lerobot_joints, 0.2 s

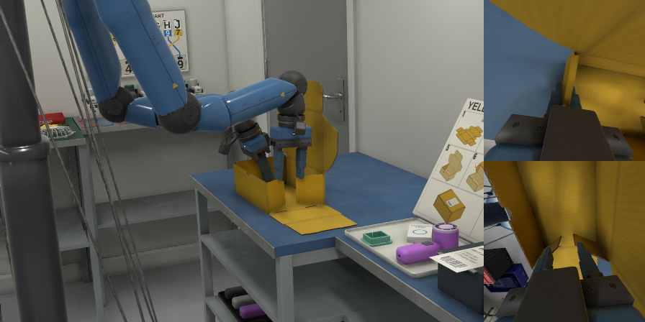R joints -14 17 83 2 -105 -76, 506 -101 87, -7 1 -100, 100 1 -7, 49. L joints -18 5 88 -6 -74 19, 524 97 37, 34 0 -94, 1 -100 0, 13. Torso joints 809. Base. Camera -186 -1658 534, 33 91 -23, 93 -35 -6
{"right_j1.pos": -14.0, "right_j2.pos": 16.9, "right_j3.pos": 83.5, "right_j4.pos": 1.7, "right_j5.pos": -104.6, "right_j6.pos": -76.2, "right_grip.pos": 52, "left_j1.pos": -18.0, "left_j2.pos": 5.4, "left_j3.pos": 87.6, "left_j4.pos": -6.5, "left_j5.pos": -74.2, "left_j6.pos": 19.3, "left_grip.pos": 14, "t1.pos": 809.0, "forward.pos": 0.0, "left.pos": 0.0, "turn_left.pos": 0.0}

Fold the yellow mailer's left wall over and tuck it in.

{"right_j1.pos": -13.6, "right_j2.pos": 17.3, "right_j3.pos": 80.6, "right_j4.pos": 1.6, "right_j5.pos": -102.9, "right_j6.pos": -76.5, "right_grip.pos": 54, "left_j1.pos": -17.7, "left_j2.pos": 6.0, "left_j3.pos": 84.3, "left_j4.pos": -6.6, "left_j5.pos": -71.6, "left_j6.pos": 19.8, "left_grip.pos": 0, "t1.pos": 807.7, "forward.pos": 0.0, "left.pos": 0.2, "turn_left.pos": 0.0}
